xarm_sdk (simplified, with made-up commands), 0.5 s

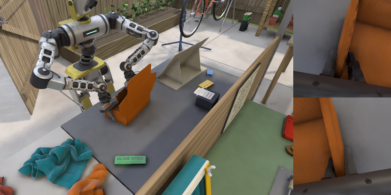R 450 -166 821, 39 6 -92, 16 -99 0, 10. L 411 75 831, 40 6 -91, 18 -98 1, 22. Base. Camera 1126 -660 1659, -50 58 -64, 75 66 0
right.set_servo_cartesian([449.7, -165.6, 821.4, 179.8, -23.1, 9.1])
right.set_gripper_position(77)
left.set_servo_cartesian([410.9, 74.9, 830.7, 179.2, -24.1, 10.7])
left.set_gripper_position(172)
base.move(0.0, 0.0, 0.0)

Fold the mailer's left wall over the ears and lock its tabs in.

right.set_servo_cartesian([450.0, -166.0, 809.4, 179.8, -24.0, 9.1])
right.set_gripper_position(74)
left.set_servo_cartesian([412.2, 80.4, 828.3, 180.0, -23.8, 10.3])
left.set_gripper_position(55)
